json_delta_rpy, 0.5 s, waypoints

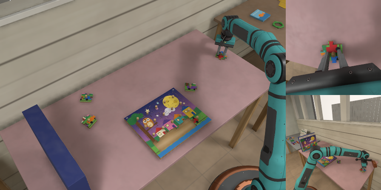R 826 -337 23, 0 0 -100, 74 67 0, 26. Camera -29 746 1099, 56 -33 -76, -51 -86 0

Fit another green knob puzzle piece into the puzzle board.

{"arm": {"position": {"x": -0.1, "y": 0.7, "z": 6.0}, "grip": 0.00}}
